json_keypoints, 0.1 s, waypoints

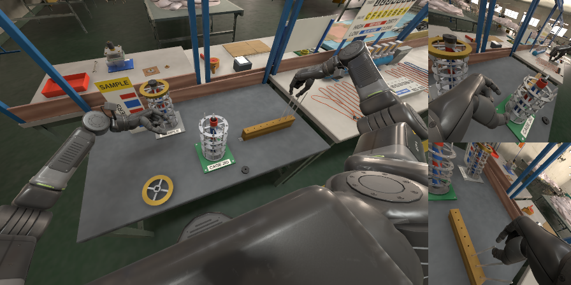R 471 -599 262, 4 3 -100, 81 58 5, 5, tips 15 32 125, 15 61 126, 7 44 74, -10 40 66, -21 39 59. L 499 14 242, -41 -71 -58, -87 50 0, 29, tips 15 -16 125, 15 -76 125, 6 -44 74, -10 -40 66, -21 -39 60. Base. Head -21 54. Camera 65 -28 685, 53 -21 -82, -36 -93 0
{"right": {"points": [465.8, -602.2, 381.5, 460.6, -606.1, 261.0, 480.6, -591.8, 262.2], "thumb": [14.8, 32.4, 124.7], "index": [15.4, 60.6, 125.9], "middle": [6.5, 43.5, 73.9], "ring": [-9.7, 40.2, 65.7], "little": [-21.1, 38.9, 59.3]}, "left": {"points": [547.7, 99.3, 310.9, 477.7, 26.4, 241.7, 520.0, 2.2, 241.6], "thumb": [14.9, -16.3, 124.6], "index": [15.3, -76.4, 125.1], "middle": [6.1, -43.7, 74.2], "ring": [-9.6, -40.3, 65.8], "little": [-21.0, -38.9, 59.7]}, "base": [0.0, 0.0, 0.000], "head": [-0.367, 0.949]}

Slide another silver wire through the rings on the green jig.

{"right": {"points": [465.5, -601.6, 366.9, 463.0, -604.1, 246.6, 479.1, -592.3, 247.6], "thumb": [14.8, 37.8, 124.7], "index": [16.4, 54.2, 125.9], "middle": [6.5, 43.6, 74.0], "ring": [-9.8, 40.2, 65.6], "little": [-20.9, 38.9, 59.3]}, "left": {"points": [547.7, 99.1, 310.8, 477.7, 26.2, 241.7, 520.0, 2.0, 241.6], "thumb": [14.9, -16.4, 124.6], "index": [15.2, -76.4, 125.1], "middle": [6.1, -43.7, 74.3], "ring": [-9.7, -40.4, 65.1], "little": [-21.6, -39.8, 58.9]}, "base": [0.0, -0.4, 0.000], "head": [-0.353, 0.946]}
